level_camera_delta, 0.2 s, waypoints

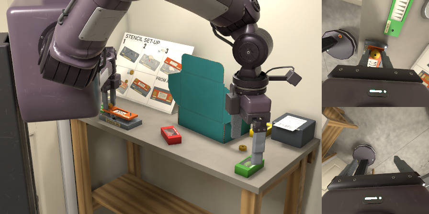R 173 431 842, 0 100 0, 19 0 -98, 110. L -217 692 1723, 0 100 0, 56 0 83, 35. Base. Camera 753, 0 38 93, 100 1 0

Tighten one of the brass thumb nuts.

R500500500 L500500500500444500500 B500500500
